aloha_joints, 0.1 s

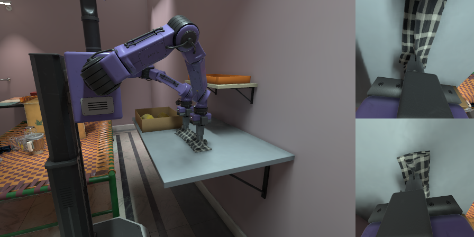R joints 122 10 30 97 -36 -49 154, 495 -110 852, -1 0 -100, -100 2 1, 2. L joints 93 25 70 92 -63 -84 -1, 499 70 853, 0 1 -100, -100 2 1, 2. Torso joints 750. Base. Camera 65 -902 1191, 35 90 -26, 93 -37 -1
[1.626, 0.443, 1.214, 1.610, -1.103, -1.474, -0.015, 0.03, 2.131, 0.168, 0.531, 1.693, -0.628, -0.854, 2.691, 0.03, 0.750, 0.000, 0.000, 0.000]

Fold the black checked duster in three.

[1.603, 0.433, 1.203, 1.591, -1.127, -1.450, -0.027, 0.02, 2.097, 0.154, 0.522, 1.668, -0.640, -0.832, 2.684, 0.01, 0.750, 0.000, 0.000, 0.000]
